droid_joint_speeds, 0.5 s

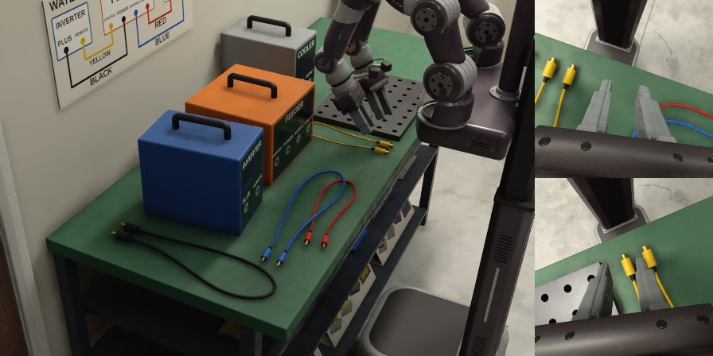R joints -20 45 7 114 25 44 11, 277 -40 992, -53 12 -84, 24 97 -1, 31. L joints -9 23 37 101 12 53 7, 276 117 1024, -55 -8 -83, -14 99 0, 31. Torso joints 832. Base. Camera -233 1826 2019, 36 -75 -55, -90 -44 2

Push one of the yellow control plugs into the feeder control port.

[-0.04, 0.34, 0.12, -0.22, 0.14, -0.21, -0.18, 0.67, 0.00, 0.00, 0.00, 0.00, 0.00, 0.00, 0.00, 0.67, 0.000, 0.000, 0.000, 0.000]
